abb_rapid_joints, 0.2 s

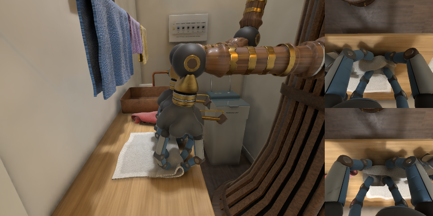R joints -36 9 -5 81 -5 -83 -4, 520 96 882, 14 0 -99, 70 71 10, 55, tips 0 -38 177, 37 0 177, 0 36 177, -35 0 177. L joints 8 -8 -8 99 -1 -84 -45, 513 237 882, 12 0 -99, -70 70 -9, 52, tips 0 35 177, 35 2 177, -1 -37 177, -32 0 177. Torso joints 668. Base. Camera 534 632 1202, 3 -93 -36, -100 -2 -3
T_ROB_R: MoveAbsJ [-36.3,8.8,-4.6,80.6,-4.5,-83.2,-4.2], vmax, fine, tool0;
T_ROB_R: g_MoveTo 55.0;
T_ROB_R: Set_thumb [0.0,-38.3,177.3];
T_ROB_R: Set_index [36.7,0.1,177.0];
T_ROB_R: Set_middle [-0.2,36.3,177.4];
T_ROB_R: Set_ring [-35.2,0.1,176.7];
T_ROB_L: MoveAbsJ [8.5,-7.7,-8.0,98.8,-1.2,-83.9,-45.3], vmax, fine, tool0;
T_ROB_L: g_MoveTo 51.8;
T_ROB_L: Set_thumb [0.0,34.8,177.2];
T_ROB_L: Set_index [34.5,1.6,176.8];
T_ROB_L: Set_middle [-1.1,-36.6,177.1];
T_ROB_L: Set_ring [-32.3,-0.1,176.5];
Set_torso [667.8];
Set_base [0.0,0.0,0.0];

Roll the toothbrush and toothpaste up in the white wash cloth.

T_ROB_R: MoveAbsJ [-36.4,8.5,-4.7,80.8,-5.1,-83.0,-3.8], vmax, fine, tool0;
T_ROB_R: g_MoveTo 49.4;
T_ROB_R: Set_thumb [0.0,-36.9,177.3];
T_ROB_R: Set_index [32.9,0.1,176.5];
T_ROB_R: Set_middle [-0.1,32.3,176.4];
T_ROB_R: Set_ring [-33.2,0.1,176.7];
T_ROB_L: MoveAbsJ [8.5,-7.8,-8.0,98.8,-1.2,-84.0,-45.4], vmax, fine, tool0;
T_ROB_L: g_MoveTo 36.8;
T_ROB_L: Set_thumb [0.0,34.2,177.2];
T_ROB_L: Set_index [31.0,-0.2,175.9];
T_ROB_L: Set_middle [0.0,-31.9,175.9];
T_ROB_L: Set_ring [-31.2,-0.1,176.5];
Set_base [0.2,0.0,0.0];
